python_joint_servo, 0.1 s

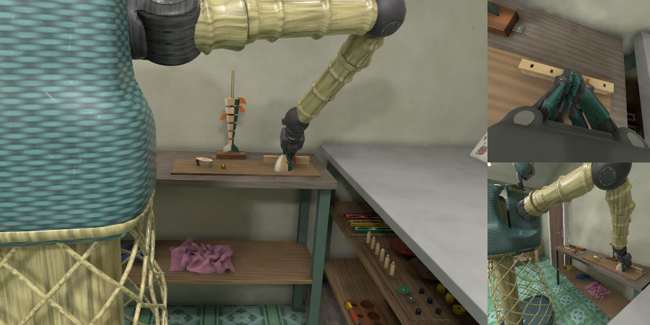R joints 121 73 18 104 18 20 -89, 723 -600 50, 69 -2 -72, -3 -100 -1, 3. Torso joints 722. Base. Camera -826 -316 463, 96 -7 -28, -6 -100 3
arm.servo_j([2.106, 1.270, 0.321, 1.811, 0.310, 0.341, -1.554])
arm.gripper.move(0.003)
torso.move(0.722)
base.move(0.000, 0.000, 0.000)

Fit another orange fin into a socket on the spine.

arm.servo_j([2.227, 1.265, 0.233, 1.837, 0.396, 0.342, -1.624])
arm.gripper.move(0.000)
torso.move(0.721)
